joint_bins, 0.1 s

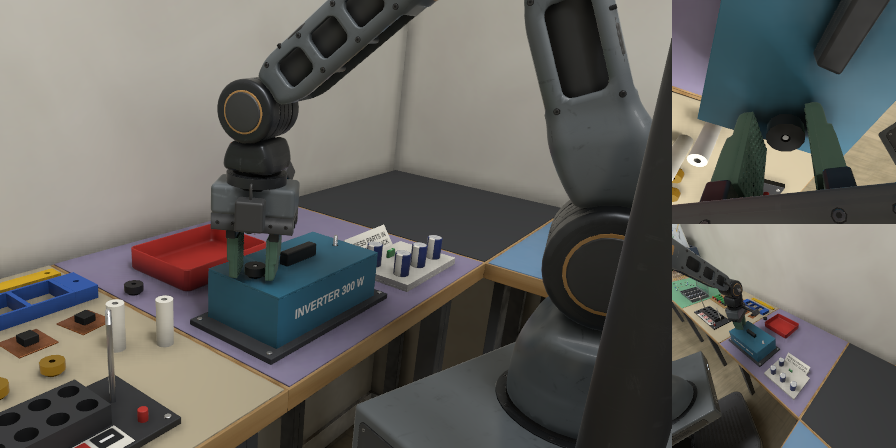R joints -31 13 119 0 47 71, 387 196 92, 1 0 -100, -63 -77 0, 32. Torso joints 421. Base. Camera -208 537 378, 75 -58 -32, -59 -80 7

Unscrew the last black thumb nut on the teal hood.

127 128 128 127 128 174 87 128 128 128 128
